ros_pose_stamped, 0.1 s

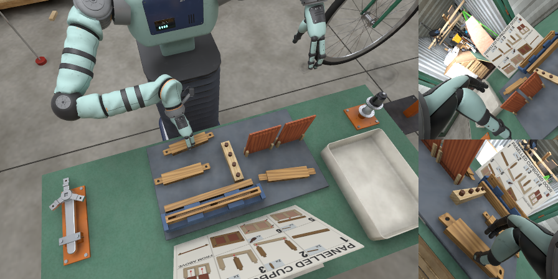R 402 -66 60, 0 0 -100, 99 11 0, 41, tips 13 14 104, 18 67 105, 4 67 105. L 407 282 365, 0 0 -100, -100 0 0, 81, tips 13 10 103, 18 -89 104, 3 -90 105. Base. Camera 815 -98 832, -44 12 -89, 29 96 -2
right_pose: {position: {x: 0.4023, y: -0.0658, z: 0.0605}, orientation: {x: 0.666, y: 0.746, z: -0.001, w: 0.001}}
right_gripper: {position: 0.0410}
right_thumb: {thumb_x: 0.0130, thumb_y: 0.0136, thumb_z: 0.1044}
right_index: {index_x: 0.0177, index_y: 0.0670, index_z: 0.1054}
right_middle: {middle_x: 0.0035, middle_y: 0.0675, middle_z: 0.1052}
left_pose: {position: {x: 0.4070, y: 0.2820, z: 0.3646}, orientation: {x: 0.708, y: -0.706, z: 0.001, w: 0.001}}
left_gripper: {position: 0.0806}
left_thumb: {thumb_x: 0.0127, thumb_y: 0.0103, thumb_z: 0.1033}
left_index: {index_x: 0.0178, index_y: -0.0890, index_z: 0.1043}
left_middle: {middle_x: 0.0035, middle_y: -0.0895, middle_z: 0.1053}
base: {forward: 0.0000, left: 0.0000, turn_left: 0.000}

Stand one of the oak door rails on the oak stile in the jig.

right_pose: {position: {x: 0.4022, y: -0.0659, z: 0.0606}, orientation: {x: 0.666, y: 0.746, z: -0.001, w: 0.001}}
right_gripper: {position: 0.0448}
right_thumb: {thumb_x: 0.0130, thumb_y: 0.0104, thumb_z: 0.1043}
right_index: {index_x: 0.0176, index_y: 0.0681, index_z: 0.1054}
right_middle: {middle_x: 0.0035, middle_y: 0.0678, middle_z: 0.1053}
left_pose: {position: {x: 0.4068, y: 0.2819, z: 0.3647}, orientation: {x: 0.708, y: -0.706, z: 0.002, w: 0.001}}
